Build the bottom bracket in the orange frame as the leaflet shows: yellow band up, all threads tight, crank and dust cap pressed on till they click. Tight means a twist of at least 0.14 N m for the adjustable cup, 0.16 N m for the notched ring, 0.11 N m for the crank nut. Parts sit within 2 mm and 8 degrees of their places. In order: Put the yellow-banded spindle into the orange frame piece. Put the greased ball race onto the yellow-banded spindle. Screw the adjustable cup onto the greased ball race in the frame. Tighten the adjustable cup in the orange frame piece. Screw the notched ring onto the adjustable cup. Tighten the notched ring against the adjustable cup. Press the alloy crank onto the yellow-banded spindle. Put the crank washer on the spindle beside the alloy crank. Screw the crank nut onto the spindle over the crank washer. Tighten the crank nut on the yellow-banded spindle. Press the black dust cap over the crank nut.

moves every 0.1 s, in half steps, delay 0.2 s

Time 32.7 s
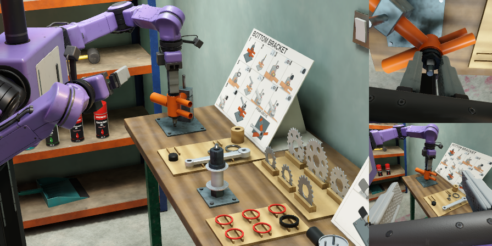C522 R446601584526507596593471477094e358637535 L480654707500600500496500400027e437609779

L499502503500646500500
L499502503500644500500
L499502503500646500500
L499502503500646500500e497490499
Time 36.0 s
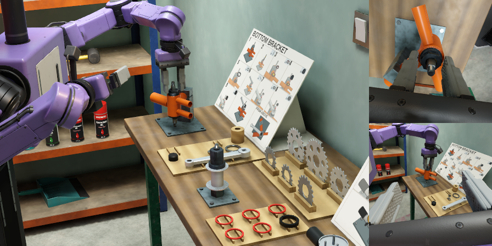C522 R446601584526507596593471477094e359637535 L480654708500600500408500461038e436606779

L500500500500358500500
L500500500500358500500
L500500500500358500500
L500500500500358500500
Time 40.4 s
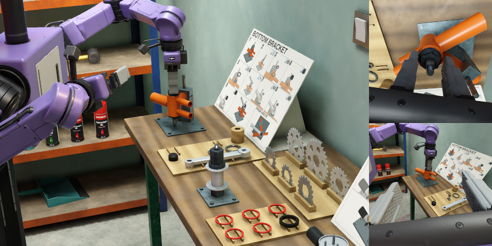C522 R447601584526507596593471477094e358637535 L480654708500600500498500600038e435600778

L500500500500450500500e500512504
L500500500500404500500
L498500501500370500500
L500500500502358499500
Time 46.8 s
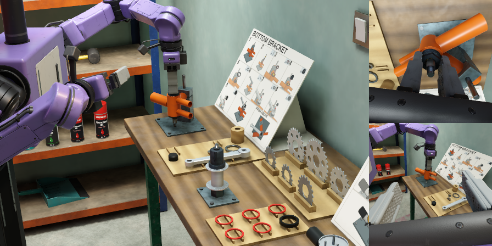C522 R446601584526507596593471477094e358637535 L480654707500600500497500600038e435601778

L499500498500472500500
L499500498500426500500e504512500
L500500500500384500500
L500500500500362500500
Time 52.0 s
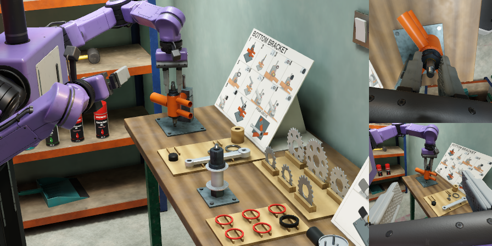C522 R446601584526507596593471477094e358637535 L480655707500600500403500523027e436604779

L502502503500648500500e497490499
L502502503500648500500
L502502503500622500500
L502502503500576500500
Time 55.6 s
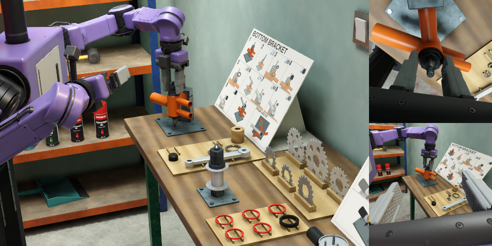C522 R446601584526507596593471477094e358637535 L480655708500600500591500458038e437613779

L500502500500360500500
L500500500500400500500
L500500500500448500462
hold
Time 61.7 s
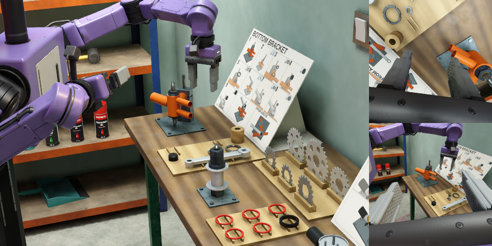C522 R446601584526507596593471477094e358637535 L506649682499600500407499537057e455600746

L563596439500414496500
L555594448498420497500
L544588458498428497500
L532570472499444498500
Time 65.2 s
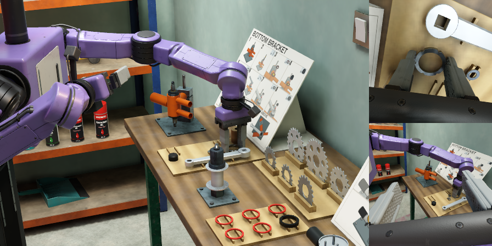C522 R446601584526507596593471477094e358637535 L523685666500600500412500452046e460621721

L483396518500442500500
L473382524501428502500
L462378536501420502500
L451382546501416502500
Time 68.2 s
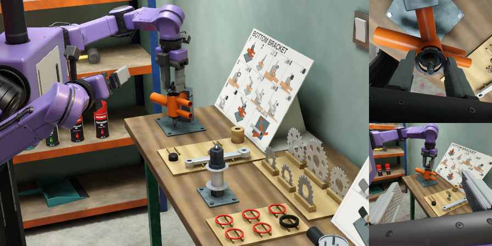C522 R446601584526507596593471477094e358637535 L480654708500600500574500433046e438614779

L498504501500370500500
L500502500500358500500
L500504500500354500500
Re500502500 L500504500500362500500e504528495
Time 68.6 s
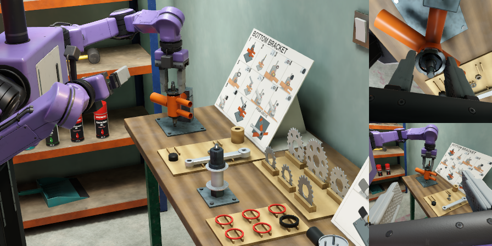C522 R446601584526507596593471477094e358637535 L480655708500600500596500471046e438616779

L500502500500400500500
hold
hold
L500500500500496500500
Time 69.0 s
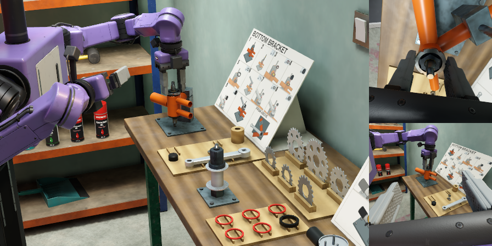C522 R446601584526507596593471477094e358637535 L480655708500600500586500551046e439621778

hold
hold
L498502501
L498504501500508500500
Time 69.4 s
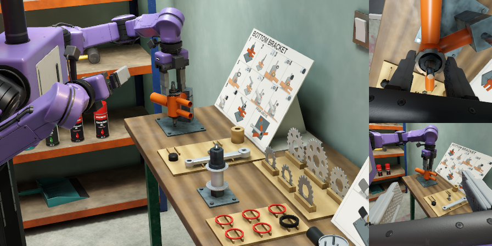C522 R446601584526507596593471477094e358637535 L480656708500600500584500554046e439621778

L500502500500546500500
L501502502500592500500
L501502502500626500500
L500502500500638500500
L500502500500642500500
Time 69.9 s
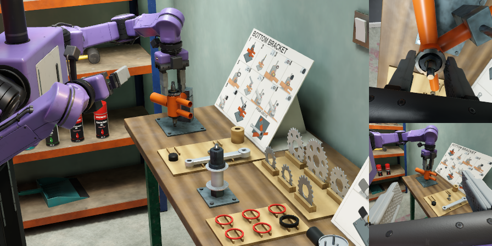C522 R446601584526507596593471477094e359637535 L480656708500600500594500534046e438620778

L500502500500644500500
L500502500500644500500
L500502500500644500500e497484502
L500502500500644500500
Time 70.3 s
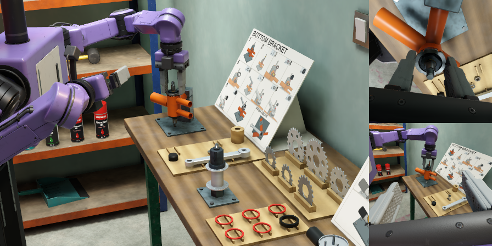C522 R446601584526507596593471477094e359637535 L480656708500600500583500445046e438614779

L500502500500644500500
L498502501500644500500
L498502501500644500500e497490502
L498502501500644500500
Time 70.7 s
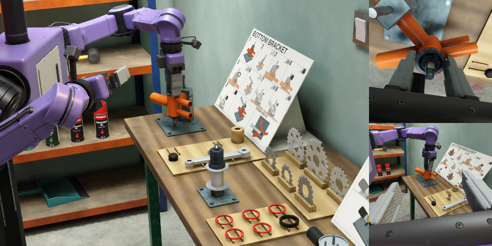C522 R446601584526507596593471477094e359637535 L480656707500600500514500401046e437611779

L498502501500642500500
L498502501500642500500
L498502501500644500500
L498502501500644500500
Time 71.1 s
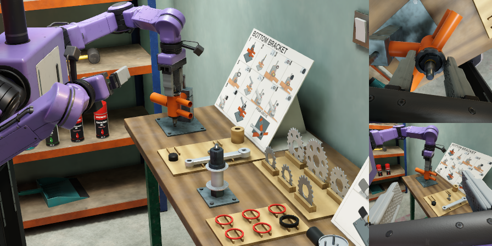C522 R446601584526507596593471477094e359637535 L480656707500600500435500424046e437609779

L498502501500644500500
L498502501500644500500e499490498
L498502501500644500500
L499502503500644500500
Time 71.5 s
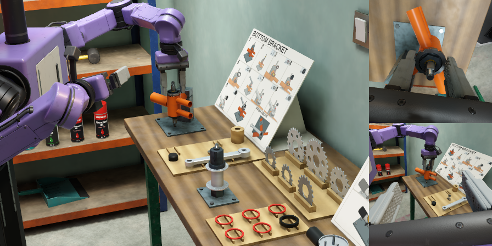C522 R446601584526507596593471477094e359637535 L480656707500600500400500499046e436606779

L499502503500644500500
L499502503500644500500
L499502503502636499500e497490499
L499502503502596499500
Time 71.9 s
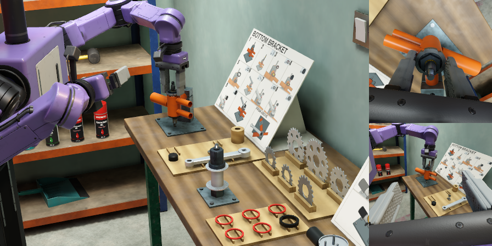C522 R446601584526507596593471477094e358637535 L480656707500600500425500567046e436605779

L499502503500552500500
hold
hold
hold
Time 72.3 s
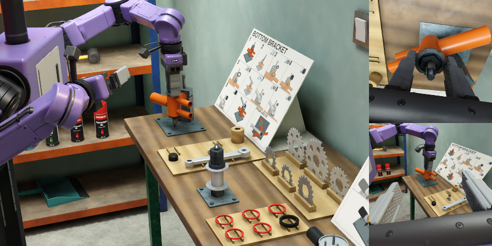C522 R446601584526507596593471477094e359637535 L480656707500600500479500598046e435603779

hold
L499502503500498500510
L499502503500498500508
hold
hold
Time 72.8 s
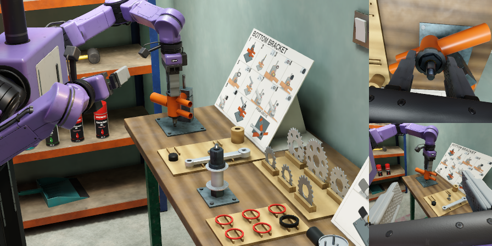C522 R446601584526507596593471477094e359637535 L480656707500600500481500598054e435603779

L502498499500474500500
L502498499500430500500
L500498500500392500500
L500500500500370500500e504514500
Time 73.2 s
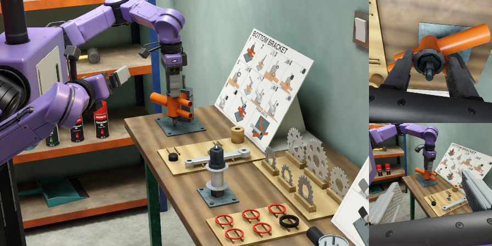C522 R446601584526507596593471477094e359637535 L480656708500600500477500597054e435603779

L500500500500362500500
L500500500500360500500
L500500500500360500500
L500500500500360500500
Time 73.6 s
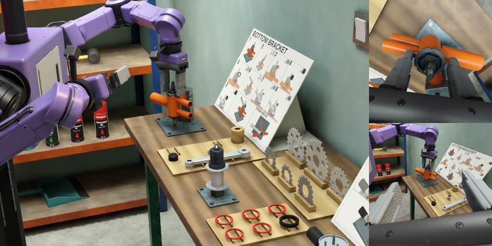C522 R446601584526507596593471477094e359637535 L480656708500600500420500561054e436605779

L500500500500360500500e504518500
L500500500500358500500
L500500500500360500500
L500500500500360500500
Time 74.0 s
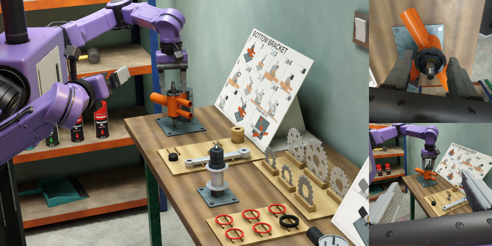C522 R446601584526507596593471477094e359637535 L480656708500600500402500482054e436607779

L500500500500360500500
L498500501500360500500e501516502
L498500501502360499500
L500500500500360500500
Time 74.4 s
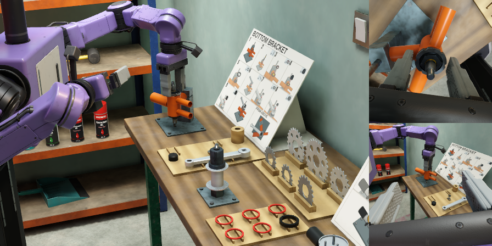C522 R446601584526507596593471477094e358637535 L480656707500600500456500410054e437610779

L500498500500360500500e505520497
L500500500500360500500
L500500500500360500500
L500500500500360500500
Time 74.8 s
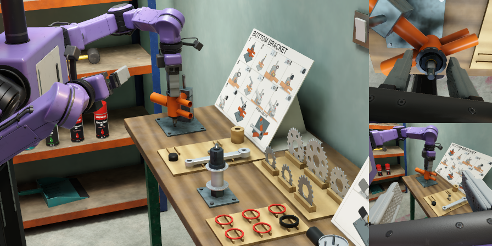C522 R446601584526507596593471477094e358637535 L480656708500600500526500403054e437612779

L500500500500358500500
L500500500500358500500
L500500500500384500500e505520497
L500500500500428500500
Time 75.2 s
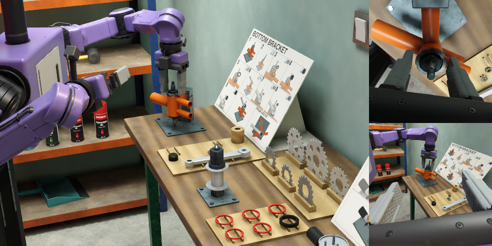C522 R446601584526507596593471477094e359637535 L480656708500600500593500464054e438616779

L500500500500470500460
L500500500500492500460
L500500500500500500460
L500500500500500500490
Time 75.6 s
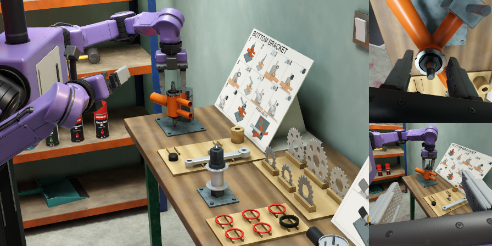C522 R446601584526507596593471477094e359637535 L480656708500600500600500505045e438618779

L500500500500526500490
L500500500500572500490
L500500500500614500500
L500500500500636500500
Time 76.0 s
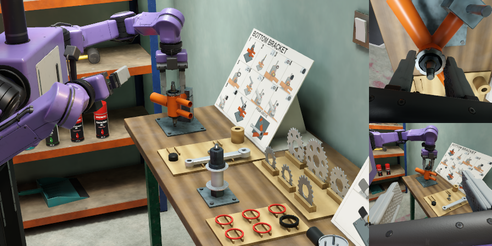C522 R446601584526507596593471477094e359637535 L480656708500600500600500502045e438618779

L498500501500642500500
L498500501500644500500
L498500501500646500500e497488502
L498500501500646500500
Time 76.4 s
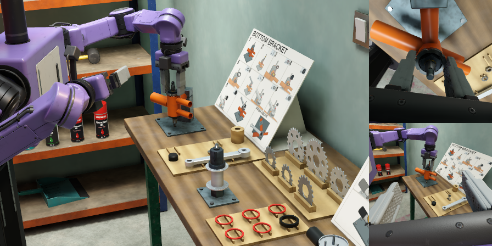C522 R446601584526507596593471477094e359637535 L480656708500600500569500428045e437614779

L498500501500646500500
L498500501502646499500
L498500501502646499500
L497500502500646500500
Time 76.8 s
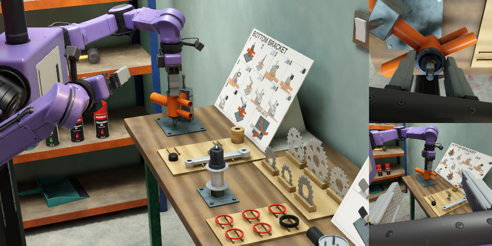C522 R447601584526507596593471477094e359637535 L480656707500600500490500400045e437611779

L497500502500646500500
L497500502500646500500e499490498
L498500504502644499500
L499500503502644499500
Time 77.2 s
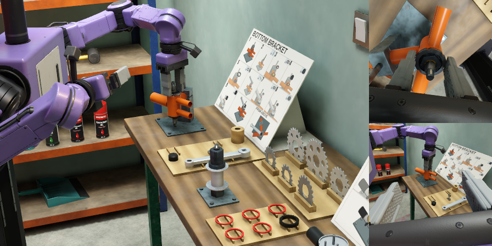C522 R447601584526507596593471477094e359637535 L480656707500600500425500434045e436608779

L499500503500646500500
L499500503500646500500
L499500503500646500500
L499500503502646499500e497488499
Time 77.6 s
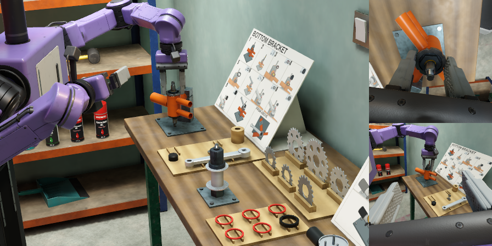C522 R446601584526507596593471477094e358637535 L480656707500600500403500524045e436606779

L499500503502646499500
L499500503500646500500
L499500503500620500500
L501500502500574500500
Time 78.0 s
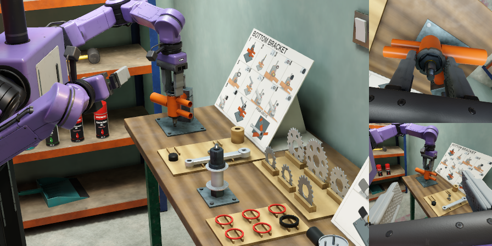C522 R446601584526507596593471477094e359637535 L480656707500600500446500584045e436604779

hold
hold
hold
hold
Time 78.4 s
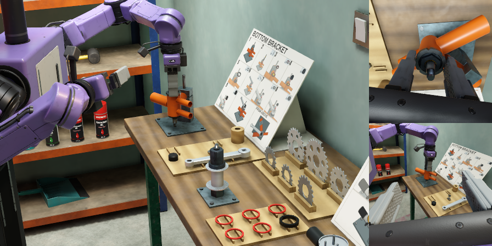C522 R446601584526507596593471477094e359637535 L480656707500600500496500600045e435602779

L501500502500500500510
L501500502500500500509
hold
hold
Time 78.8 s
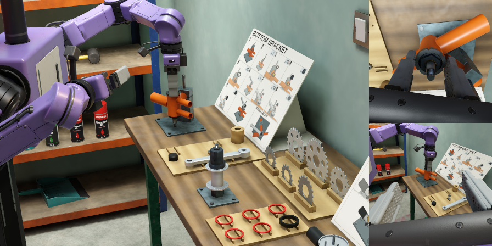C522 R446601584526507596593471477094e359637535 L480656707500600500497500600055e435602779

L498500501500492500500
L498500501500454500500
L500500500500410500500e504514500
L500500500500378500500
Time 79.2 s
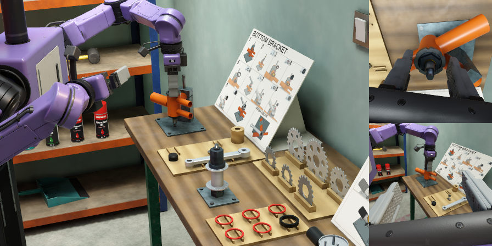C522 R446601584526507596593471477094e359637535 L480656708500600500494500600054e435602779

L500500500500364500500
L500500500500362500500
L500500500500360500500
L500500500500360500500
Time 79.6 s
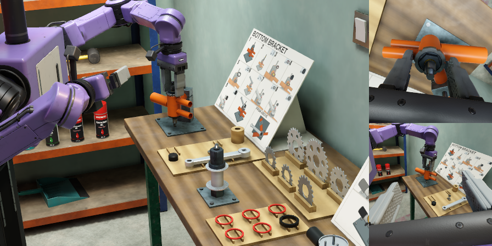C522 R446601584526507596593471477094e359637535 L480656708500600500432500573054e436604779

L500500500500360500500e504518500
L500500500500360500500
L500500500500360500500
L500500500499360498500
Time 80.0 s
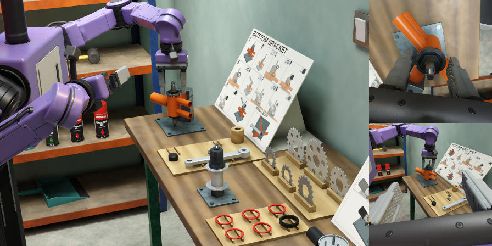C522 R446601584526507596593471477094e359637535 L480656707500600500400500499054e436606779

L498500501500360500500
L498500501500360500500
L500500500500358500500e504522500
L500500500500358500500
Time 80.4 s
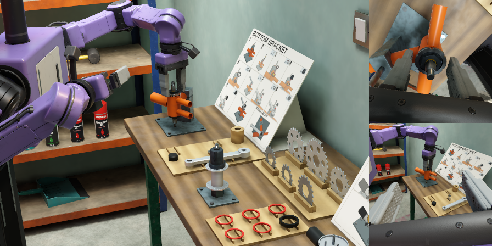C522 R446601584526507596593471477094e359637535 L480656708500600500441500419054e436609779

L500500500500360500500
L500500500500360500500
L500500500500360500500
L500500500500360500500
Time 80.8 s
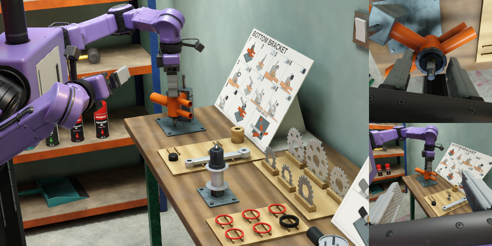C522 R446601584526507596593471477094e359637535 L480656708500600499520499402054e437613779

L500500500500360500500
L500500500501360502500e507522496
L500500500500368500500
L500500500500406500500
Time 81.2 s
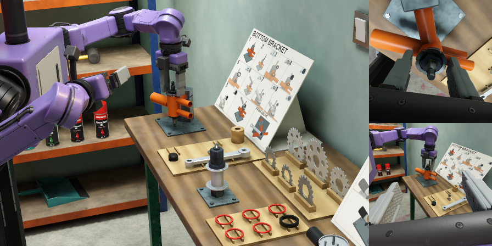C522 R446601584526507596593471477094e359637535 L480656708500600500586499448054e437615779

L500500500500450500500
L500500500
hold
hold
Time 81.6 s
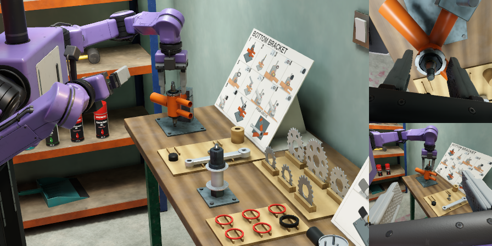C522 R446601584526507596593471477094e359637535 L480656708500600500599500487054e438617779

L500500500500500500460
L500500500500500500460
L500500500500500500490
L498500501500500500490
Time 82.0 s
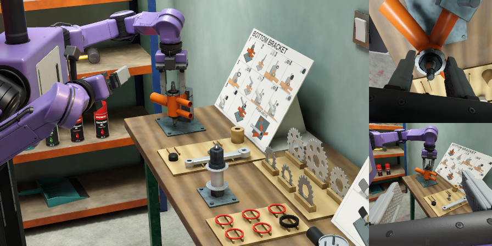C522 R446601584526507596593471477094e359637535 L480656708500600500599500488046e438617779

L498500501500508500490
L498500501500546500500
L498500501500590500500
L498500501500622500500
L498500501500636500500
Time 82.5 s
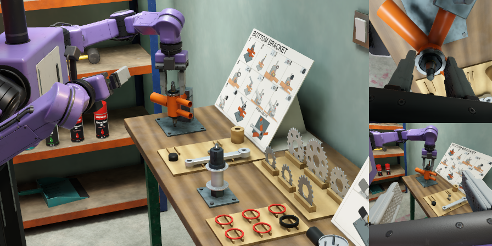C522 R447601584526507596593471477094e359637535 L480656708500600500597500474046e438617779

L498500501500640500500
L498500501500642500500
L498500501500642500500e497488502
L498500501500640500500
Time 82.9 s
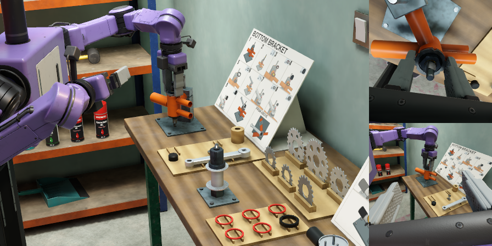C522 R447601584526507596593471477094e359637535 L480656707500600500550500413046e437613779

L498500501500640500500
L498500501500640500500
L498500501500642500500
L498500501500642500500
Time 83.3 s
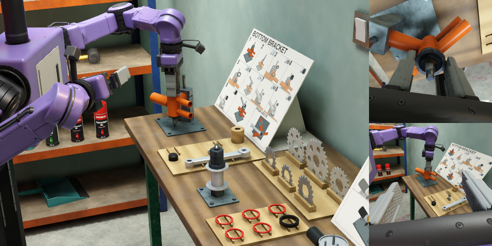C522 R447601584526507596593471477094e359637535 L480656707500600500460500409046e437610779

L498500501500642500500e497490502
L499500503500640500500
L499500503500640500500
L499500503500640500500
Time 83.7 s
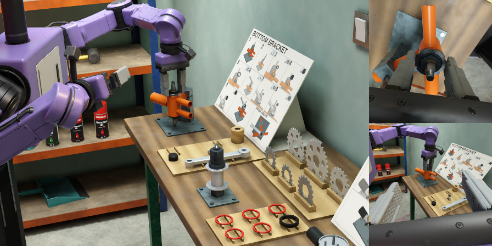C522 R447601584526507596593471477094e359637535 L480656707500600500405500469046e436608779

L499500503500642500500
L499500503500642500500
L499500503500642500500e497490499
L499500503502640499500
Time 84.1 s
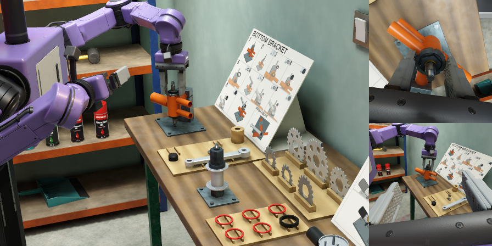C522 R446601584526507596593471477094e358637535 L480656707500600500408500540046e436606779

L499500503500640500500
L499500503500632500500
L501500502500594500500
L501500502500552500500
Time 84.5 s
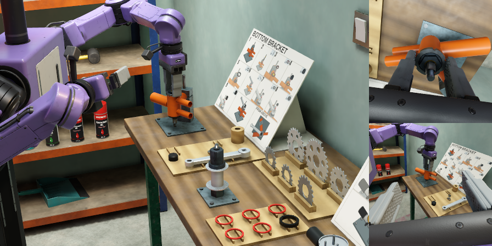C522 R446601584526507596593471477094e359637535 L480656707500600500467500594046e435604779

hold
hold
hold
hold
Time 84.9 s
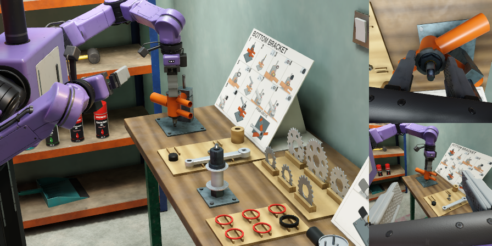C522 R446601584526507596593471477094e359637535 L480656707500600500499500600046e435602779

L501500502500498500510
L501500502500498500508
hold
hold
L500500500500476500500
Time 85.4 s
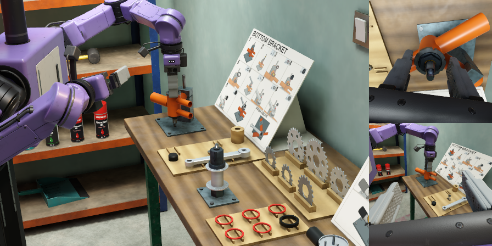C522 R446601584526507596593471477094e359637535 L480656708500600500498500600054e435602779

L500500500500432500500
L500500500500392500500e502516503
L498500501500370500500
L498500501500362500500
